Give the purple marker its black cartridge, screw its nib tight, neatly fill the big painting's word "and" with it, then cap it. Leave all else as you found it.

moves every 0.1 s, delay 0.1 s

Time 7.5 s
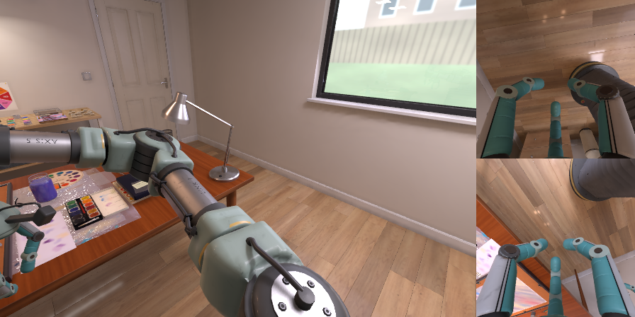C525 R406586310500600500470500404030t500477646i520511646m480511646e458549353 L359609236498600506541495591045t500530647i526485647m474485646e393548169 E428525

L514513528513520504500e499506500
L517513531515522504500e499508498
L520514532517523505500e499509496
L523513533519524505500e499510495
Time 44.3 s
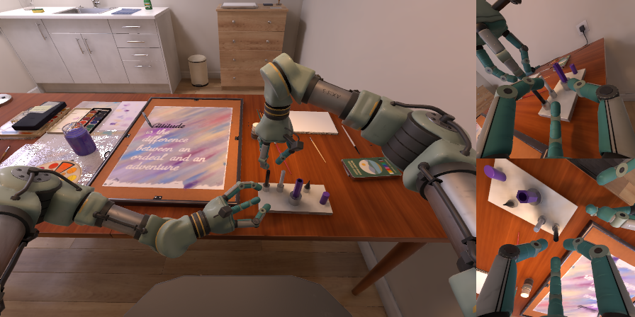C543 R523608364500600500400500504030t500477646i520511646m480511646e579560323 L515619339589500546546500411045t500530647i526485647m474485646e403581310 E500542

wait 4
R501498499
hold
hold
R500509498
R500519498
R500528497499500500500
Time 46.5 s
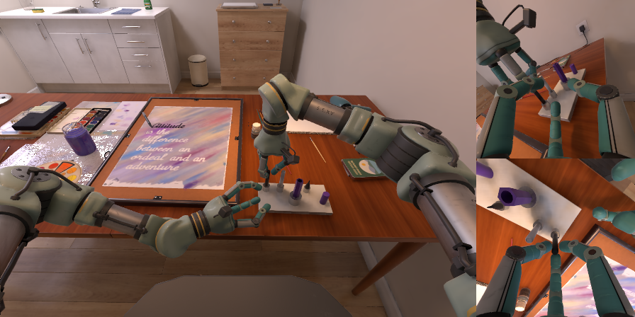C543 R523618364500600499400500504014t500485646i513507647m487507647e579567322 L515619339589500546546500411045t500530647i526485647m474485646e403581310 E500542

Rt500504500i496497500m504497500
Rt500499500i496497500m500499500
Rt500503498i495497497m505497497
Rt500508496i491495494m510494494
Rt500509496m511495494
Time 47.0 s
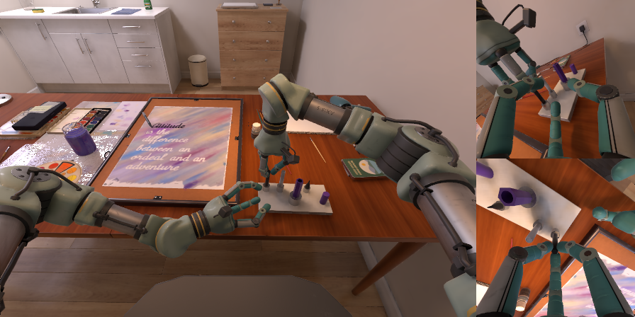C543 R523618364500600499400500504009t500486647i510505647m489506647e579567322 L515619339589500546546500411045t500530647i526485647m474485646e403581310 E500542

hold
hold
R500493499t500507497m509494495
R501487499
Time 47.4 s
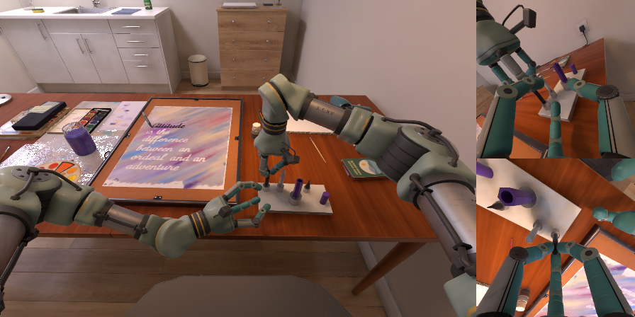C543 R523618364500600499400500504007t500488646i509505646m490506646e579567322 L515619339589500546546500411045t500530647i526485647m474485646e403581310 E500542

R501479499
R501471499
R500460499
R500451499
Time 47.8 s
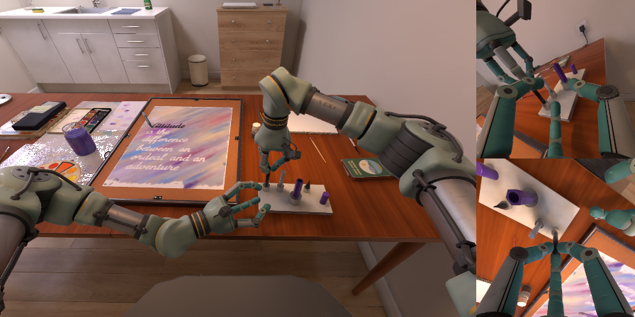C543 R523612364500600500400500504007t500488646i509505646m490506646e579562323 L515619339589500546546500411045t500530647i526485647m474485646e403581310 E500542

R501445498
R505445496
R517454489
R530467483
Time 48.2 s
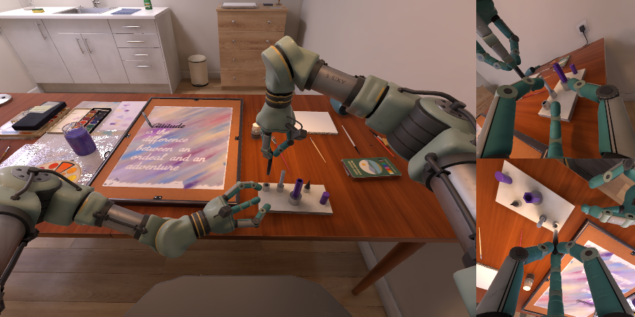C543 R524598363500600500400500504007t500488646i509505646m490506646e579553323 L515619339589500546546500411045t500530647i526485647m474485646e403581310 E500542

R542482476
R547492474
R544498474e543508482
R537500478
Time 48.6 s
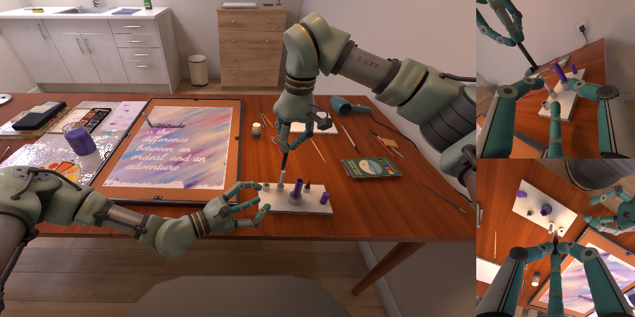C543 R534590358500600500400500504007t500488646i509505646m490506646e590548319 L515619339589500546546500411045t500530647i526485647m474485646e403581310 E500542

R524503485
R512505492
R504506497
R500506499
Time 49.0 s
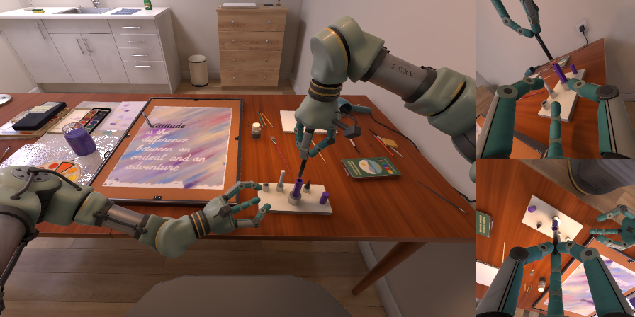C543 R544591353500600500400500504007t500488646i509505646m490506646e600550314 L514619339589500546546500411045t500530647i526485647m474485646e403581310 E500542

R500505499
hold
R500501499
R499500499
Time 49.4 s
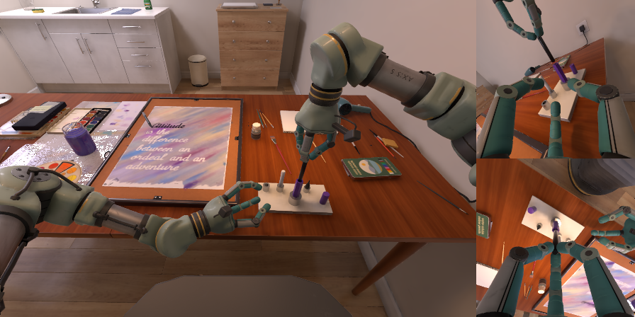C543 R544593353500600499400500504007t500488646i509505646m490506646e600551314 L515619339589500546546500411045t500530647i526485647m474485646e403581310 E500542

hold
hold
hold
hold
R500499498
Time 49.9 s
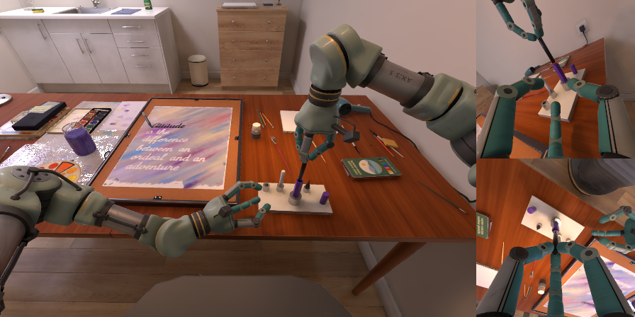C543 R544593353500600499400500504007t500488646i509505646m490506646e600552314 L515619339589500546546500411045t500530647i526485647m474485646e403581310 E500542

R500501498
R500502498
R500503499
R500503499
R500504499
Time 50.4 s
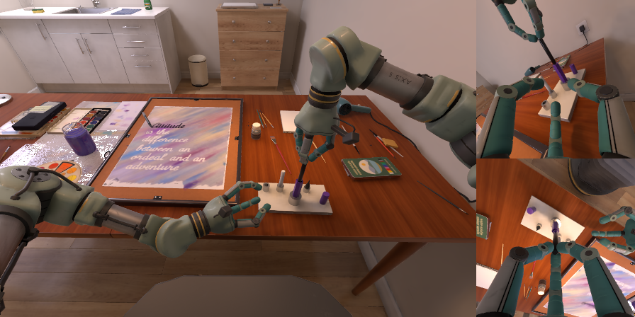C543 R544594353500600499400500504007t500488646i509505646m490506646e600552314 L515619339589500546546500411045t500530647i526485647m474485646e403581310 E500542

R500505499i492496495m509493494
R500505499
R499505499
hold
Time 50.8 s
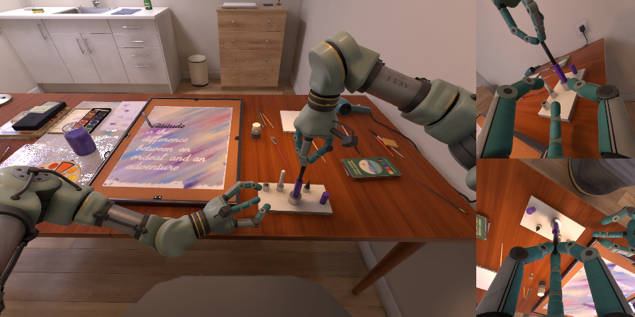C543 R544596353500600499400500504007t500488646i509505646m490506646e600554314 L515619339589500546546500411045t500530647i526485647m474485646e403581310 E500542

hold
hold
hold
R500508498
R500518498
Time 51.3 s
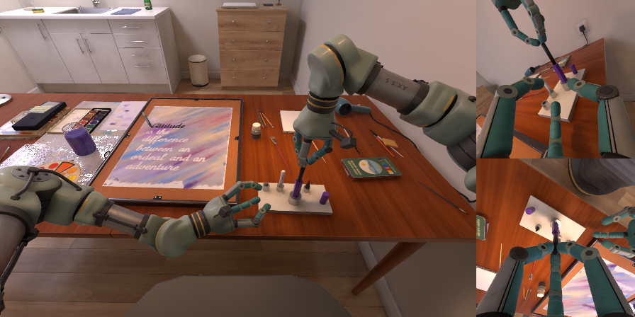C543 R544596353500600499400500504007t500488646i509505646m490506646e600554314 L515619339589500546546500411045t500530647i526485647m474485646e403581310 E500542

R500527498
R500529499
R500529499
R500528499
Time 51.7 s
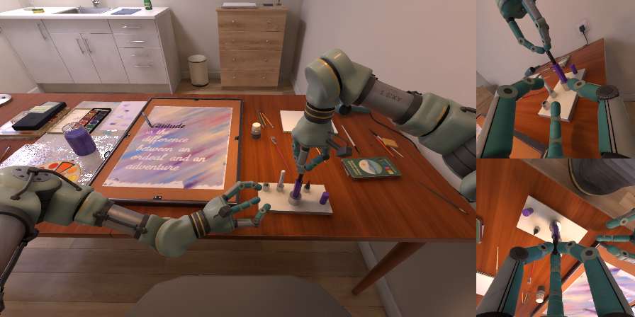C543 R544603352500600499400500504007t500488646i509505646m490506646e601559314 L515619339589500546546500411045t500530647i526485647m474485646e403581310 E500542

R500523498
R500517499t500506497i494497497m507495496
R500510499t500502499i498499499m502498499
R500504499t500499500i501500500m499500500
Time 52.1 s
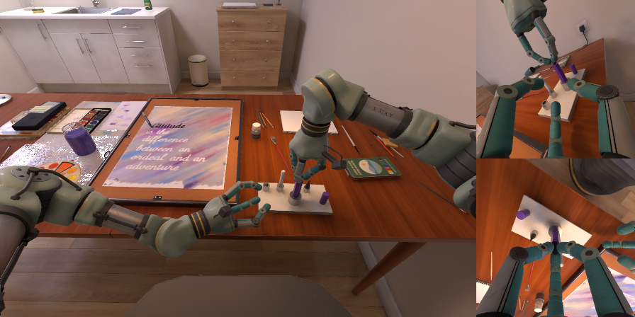C543 R544612352500600499400500504007t500488646i509505646m490506646e601565314 L515619339589500546546500411045t500530647i526485647m474485646e403581310 E500542

Rt500498500i502501500m498501500
Rt500497500i503502500m497501500
Rt500496500i504502500m497502500
Rt500490500i509506500m491505500
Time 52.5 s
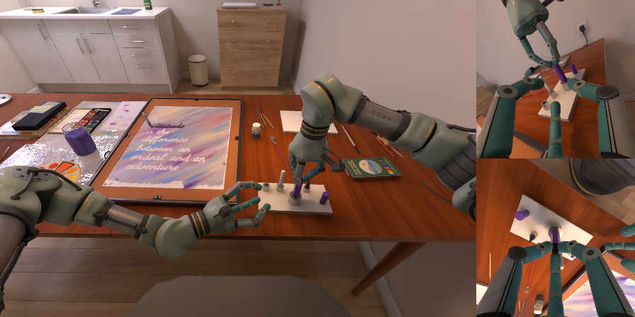C543 R544613352500600500400500504012t500486646i512507646m488507647e601566314 L515619339589500546546500411045t500530647i526485647m474485646e403581310 E500542

Rt500491500i509505500m492505500
hold
hold
hold
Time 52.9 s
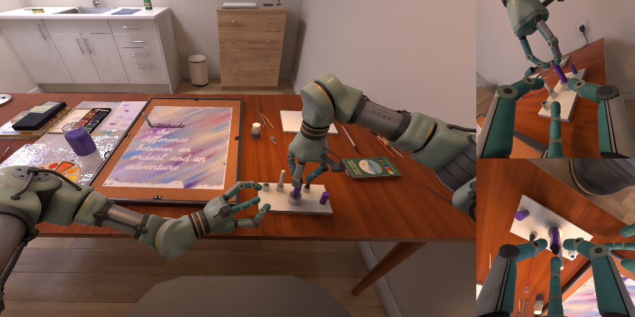C543 R544613352500600499400500504031t500476647i520512646m480511647e601566314 L515619339589500546546500411045t500530647i526485647m474485646e403581310 E500542

hold
R500492499500496500500
R500486500500490500500
R502482501500476500500
R505482503501462500500
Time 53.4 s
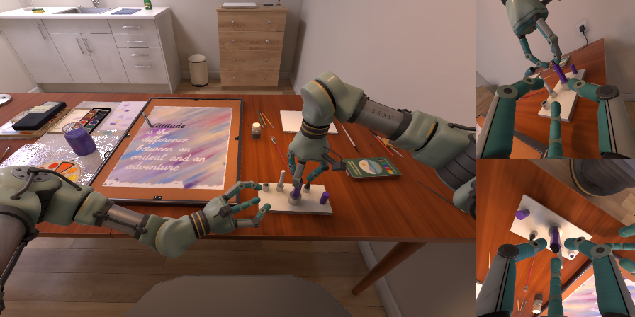C543 R544612352500600499400500501034t500475647i522512646m479512647e601564314 L515619339589500546546500411045t500530647i526485647m474485646e403581310 E500542

R507486505500449501500
R509489506500441501500
R509492507500436500500
R510494507501434500500
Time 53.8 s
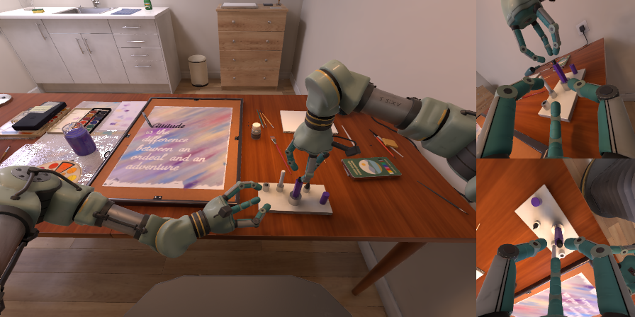C543 R546607354500600499415499448034t500475647i522512646m479512647e603556313 L515619339589500546546500411045t500530647i526485647m474485646e403581310 E500542

R510496507501433500500
R510497508500433500500
R510498508500433500500
R510499508500433500500
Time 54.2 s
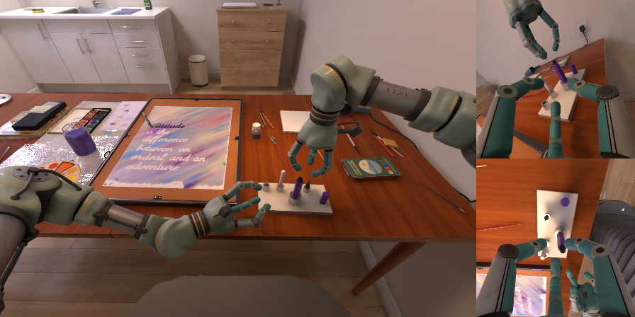C543 R549606357500600500462500407034t500475647i522512646m479512647e603552312 L515619339589500546546500411045t500530647i526485647m474485646e403581310 E500542

R511500508500433500500
R511502508500433500500
R511503508500433501500
R510505507501433501500
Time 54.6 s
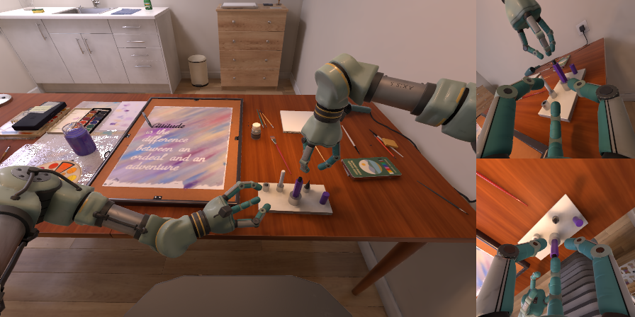C543 R552606359500600499534499406034t500475647i522512646m479512647e604547312 L515619339589500546546500411045t500530647i526485647m474485646e403581310 E500542

R509511507501433501500
R508520505501436500500
R505530503500451500500
R503536501500468500500e498523504
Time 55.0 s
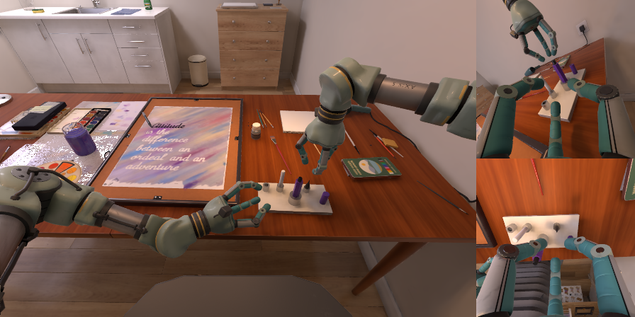C543 R555610362500600500588500452034t500475647i522512646m479512647e604546311 L515619339589500546546500411045t500530647i526485647m474485646e403581310 E500542

R501534500500484500500
R500527499
R500518499
R500510499
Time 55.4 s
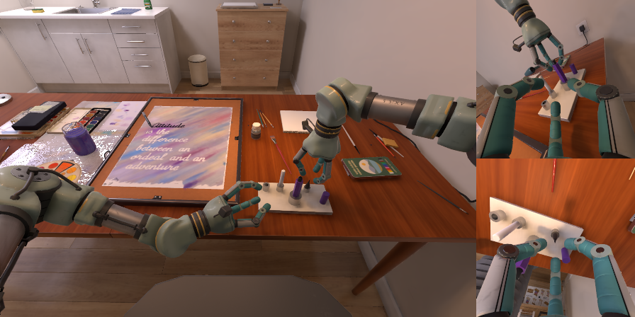C543 R556620363500600499598500478034t500475647i522512646m479512647e604552312 L515619339589500546546500411045t500530647i526485647m474485646e403581310 E500542

R500505499
hold
hold
hold
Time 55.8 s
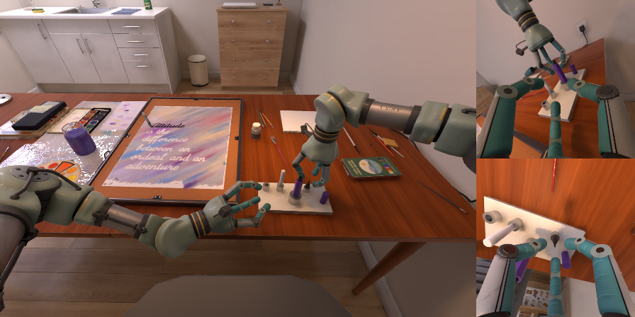C543 R556623363500600500598500479034t500475647i522512646m479512647e604554312 L515619339589500546546500411045t500530647i526485647m474485646e403581310 E500542

hold
R499503499
R499508499
R498514499
R499519499
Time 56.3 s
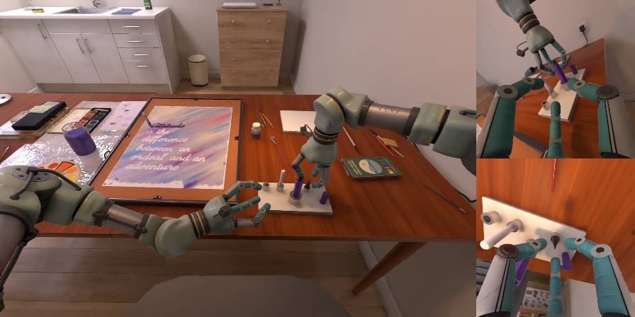C543 R556626363500600500598500479034t500475647i522512646m479512647e604555312 L515619339589500546546500411045t500530647i526485647m474485646e403581310 E500542

R499521499
R500522499
R499520499
R500516499
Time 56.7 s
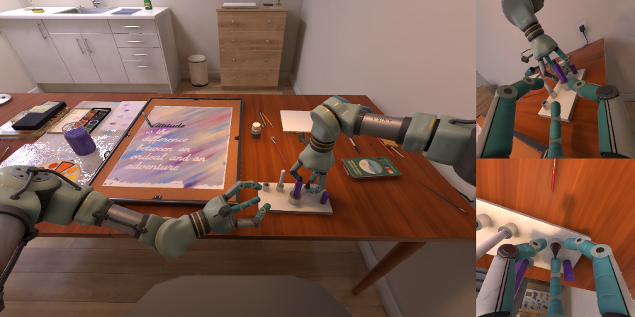C543 R556632363500600500598500478034t500475647i522512646m479512647e603559312 L515619339589500546546500411045t500530647i526485647m474485646e403581310 E500542

R499510499
R500504499
hold
Rt500504500i497499500m504498500
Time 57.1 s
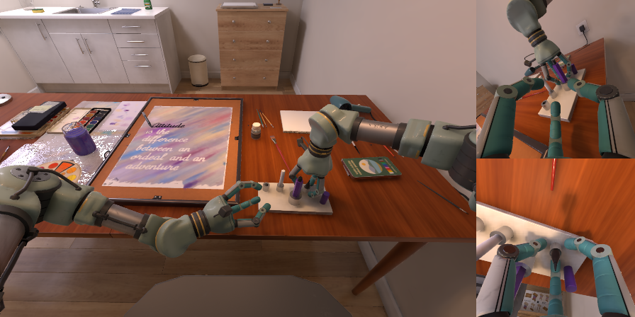C543 R555636363500600500598500478034t500475647i522512646m479512647e603561313 L515619339589500546546500411045t500530647i526485647m474485646e403581310 E500542

Rt500505500i496498500
Rt500505500m505498500
Rt500505500i496498500m505497500
Rt500505500i496498500m505497500
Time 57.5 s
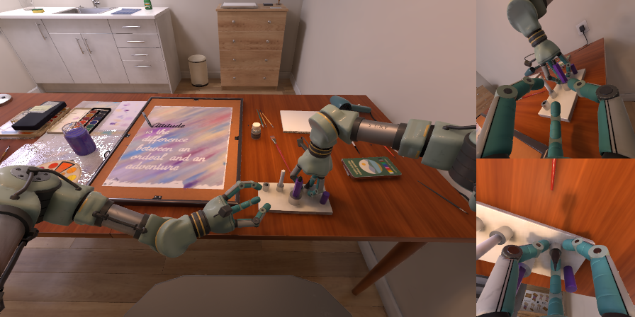C543 R555636363500600500598500478024t500481647i518511646m483510647e603561313 L515619339589500546546500411045t500530647i526485647m474485646e403581310 E500542

Rt500505500i496498500m505497500
Rt500505500i496498500m505497500
Rt500500499i496498500m500500499
Rt500504498i496498498m506497497
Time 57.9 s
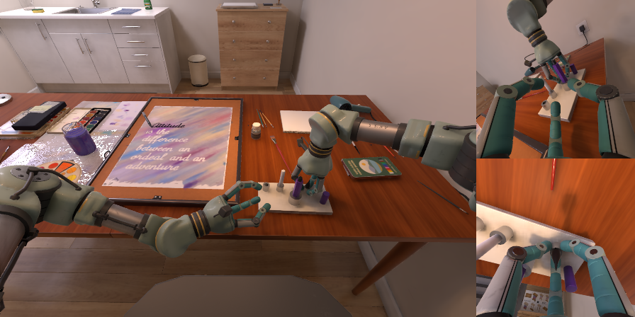C543 R555635363500600500598500478016t500485647i515509647m486508648e603561313 L515619339589500546546500411045t500530647i526485647m474485646e403581310 E500542

Rt500511495i489493493m514492492
Rt500514494i486491491m517490490
hold
Rt500512494
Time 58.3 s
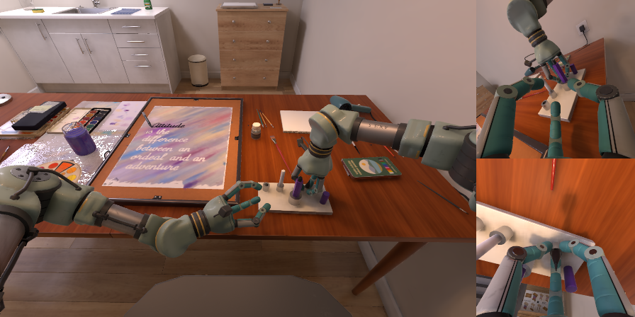C543 R555636363500600500598500478014t500486646i513508646m488508647e603561313 L515619339589500546546500411045t500530647i526485647m474485646e403581310 E500542

Ri486492492
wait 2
R500493499
R500487499
R500475499
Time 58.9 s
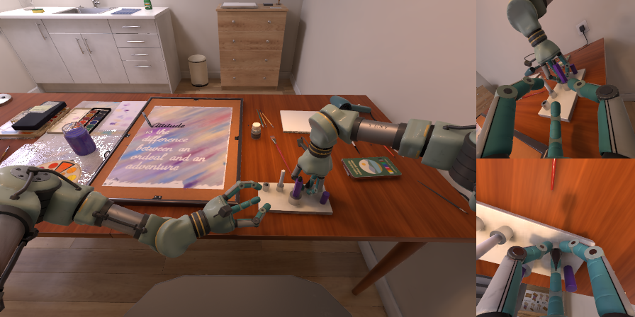C543 R555635363500600500598500478014t500486646i513508646m488508647e603561313 L515619339589500546546500411045t500530647i526485647m474485646e403581310 E500542

R500465499
R499454499
R499447498500498500500
R499443499500492500500
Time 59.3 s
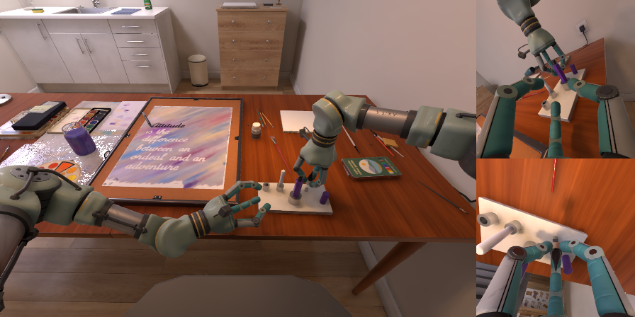C543 R555622363500600500598500479014t500486646i513508646m488508647e604553312 L515619339589500546546500411045t500530647i526485647m474485646e403581310 E500542

R499444499500483500500
R497452497500466500500m515489491
R495463494500450499500
R491477491500438499500
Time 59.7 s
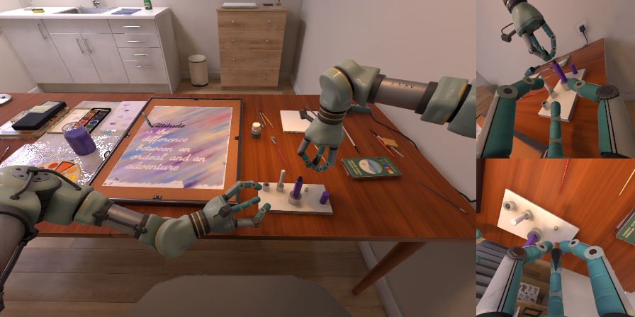C543 R555608363500600500600500500014t500486646i513508646m487507647e604545311 L515619339589500546546500411045t500530647i526485647m474485646e403581310 E500542

R488487488500432500500t500514493i484491491m517489490
R485494487500431500500t500515492i482490489m519488488
R483498485500430500500t500517491i480489488m521487486
R481499484500430500500
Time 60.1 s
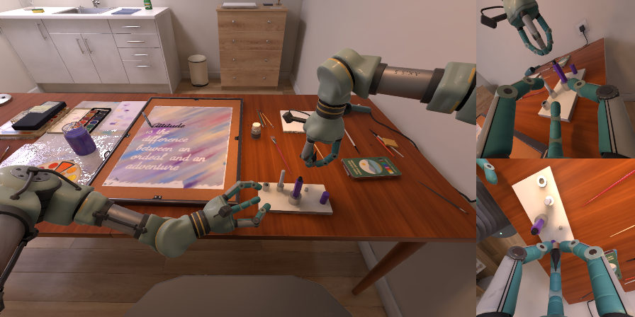C543 R551604359500600500569500573013t500486646i513508646m488507647e602538311 L515619339589500546546500411045t500530647i526485647m474485646e403581310 E500542

R480500482500432500500
R481501483500439500500
R484501485500449500500
R489503490500466500500
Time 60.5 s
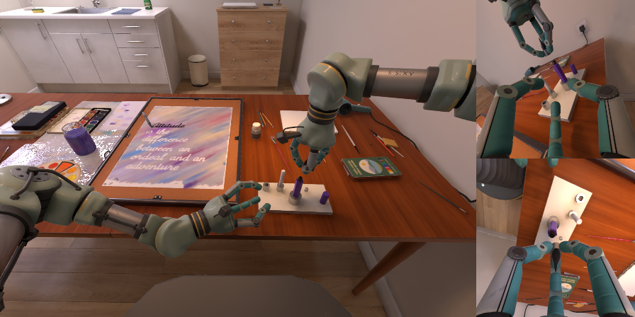C543 R546604354500600500513500599013t500486646i513508646m487507647e601536311 L515619339589500546546500411045t500530647i526485647m474485646e403581310 E500542

R494505494t500514493i484490490m518488489
R498506497t500512494i487492492m515490491
R500506499
R500504499
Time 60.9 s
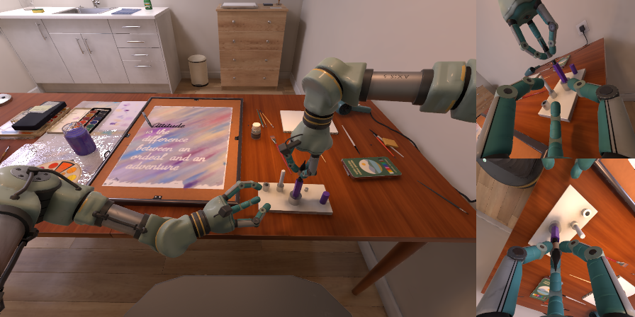C543 R544606353500600500490500600014t500486646i513508646m487507647e600536311 L515619339589500546546500411045t500530647i526485647m474485646e403581310 E500542

R500503499
hold
hold
hold
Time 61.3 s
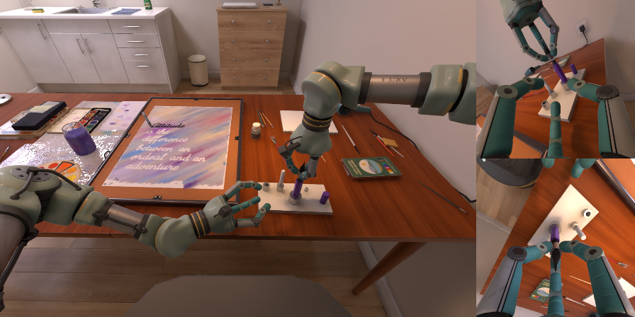C543 R544608353500600500491500600014t500486646i513508646m487507647e600537312 L515619339589500546546500411045t500530647i526485647m474485646e403581310 E500542

R500499499
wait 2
R500499498500500499500
R501500497500500497500
R501501497501500495500
R500502498
R500502499
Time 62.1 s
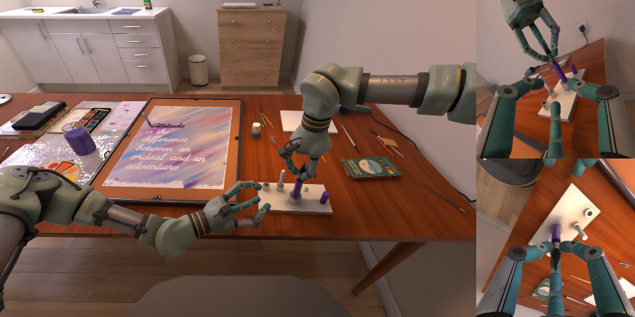C543 R544608352502600500491500600014t500486646i513508646m487507647e599537312 L515619339589500546546500411045t500530647i526485647m474485646e403581310 E500542

R500503499
R500504499
R500505499
R500506499
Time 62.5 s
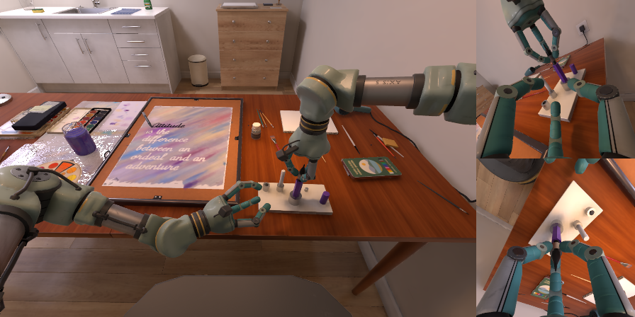C543 R544609352505600501491499600014t500486646i513508646m487507647e599537313 L515619339589500546546500411045t500530647i526485647m474485646e403581310 E500542

R500506499
hold
R500502498
hold
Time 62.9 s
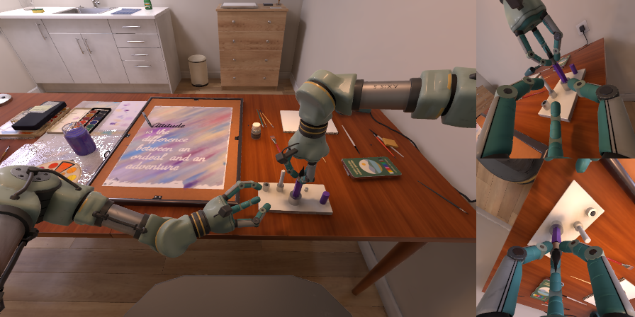C543 R544611352504600501491499600014t500486646i513508646m487507647e599538313 L515619339589500546546500411045t500530647i526485647m474485646e403581310 E500542

hold
Rt500514493i485491491m517489489
Rt500515492i483490490m519488488
R500500499500504500500t500517491i481488488m521487486
R500500499501523501500
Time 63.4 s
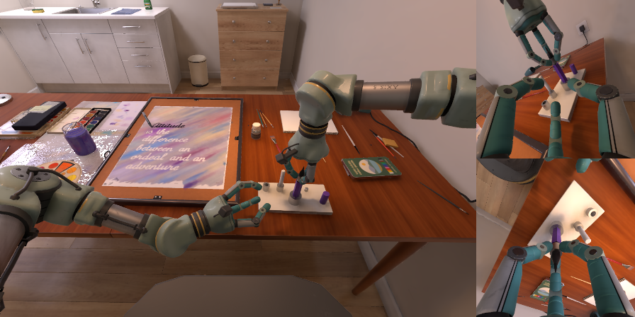C543 R544611352504600501491499600013t500486646i513508646m487507647e599538313 L515619339589500546546500411045t500530647i526485647m474485646e403581310 E500542

R500500499501545501500
R501500499502563502500i481489488
R501500499502572502500e505517501
R501500499502575502500
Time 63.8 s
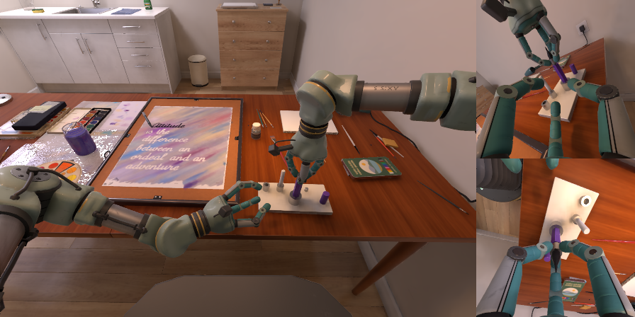C543 R544611352503600501535498594013t500486646i513508646m488507646e599540313 L515619339589500546546500411045t500530647i526485647m474485646e403581310 E500542

R501500499502576501500
R501500499502577501500
R501500499502577501500
R501500498501577501500
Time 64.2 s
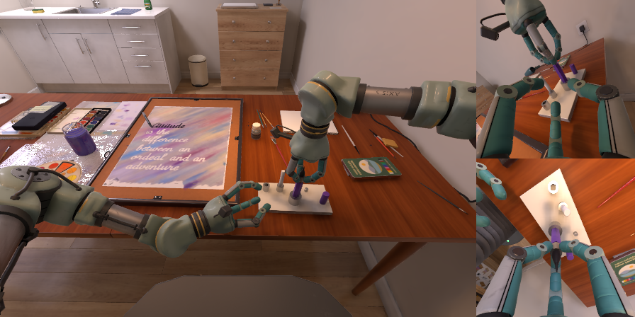C543 R544612352502600500592498538013t500486646i513508646m488507646e601544313 L515619339589500546546500411045t500530647i526485647m474485646e403581310 E500542

R501500498501576502500
R500501499501576502500
R500500499501576501500
R500500499500577501500
